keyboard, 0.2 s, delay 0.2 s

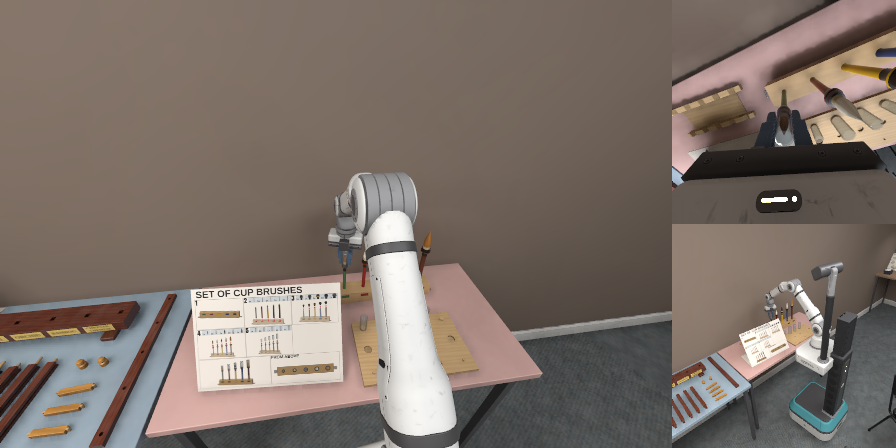R 32 620 689, 0 100 -1, 98 0 -18, 21. Base. Camera 819, 0 56 83, 100 0 0

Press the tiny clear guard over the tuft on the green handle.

> r2 x21
